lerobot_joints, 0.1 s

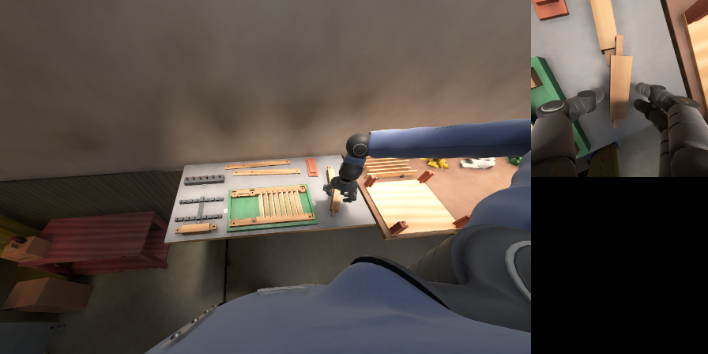R joints 83 75 -112 126 -72 -32 -94, 512 -511 83, 14 -21 -97, -58 -81 9, 51, tips 0 -38 176, 15 36 178, -15 36 178. Torso joints 927. Base. Head -15 50. Camera 128 -30 837, 61 -16 -77, -26 -97 0
{"j1.pos": 83.3, "j2.pos": 74.7, "j3.pos": -111.8, "j4.pos": 126.4, "j5.pos": -72.1, "j6.pos": -32.2, "j7.pos": -94.5, "grip.pos": 33, "thumb_x.pos": 0.0, "thumb_y.pos": -37.6, "thumb_z.pos": 176.2, "index_x.pos": 15.2, "index_y.pos": 35.7, "index_z.pos": 178.0, "middle_x.pos": -15.2, "middle_y.pos": 36.1, "middle_z.pos": 178.2, "t1.pos": 926.9, "forward.pos": 0.0, "left.pos": 0.0, "turn_left.pos": 0.0, "pan.pos": -15.1, "tilt.pos": 50.5}

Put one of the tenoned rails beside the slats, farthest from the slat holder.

{"j1.pos": 81.8, "j2.pos": 74.8, "j3.pos": -112.1, "j4.pos": 125.5, "j5.pos": -69.6, "j6.pos": -33.6, "j7.pos": -96.7, "grip.pos": 34, "thumb_x.pos": 0.0, "thumb_y.pos": -37.7, "thumb_z.pos": 176.2, "index_x.pos": 15.2, "index_y.pos": 35.9, "index_z.pos": 178.0, "middle_x.pos": -15.2, "middle_y.pos": 36.3, "middle_z.pos": 178.1, "t1.pos": 926.8, "forward.pos": 0.0, "left.pos": 0.0, "turn_left.pos": 0.0, "pan.pos": -15.1, "tilt.pos": 50.5}
